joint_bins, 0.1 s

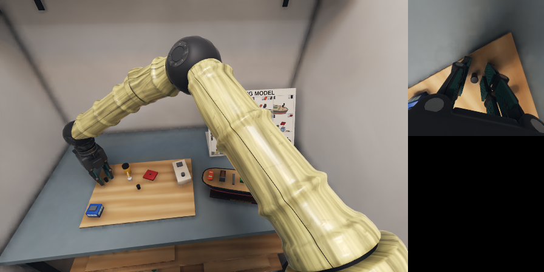R joints 113 -18 51 77 -52 -56 31, 659 351 30, 0 -1 -100, 70 -71 1, 29. Torso joints 603. Camera 135 -9 661, 76 -8 -65, -11 -99 0

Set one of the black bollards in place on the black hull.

128 128 128 129 128 129 128 0 128
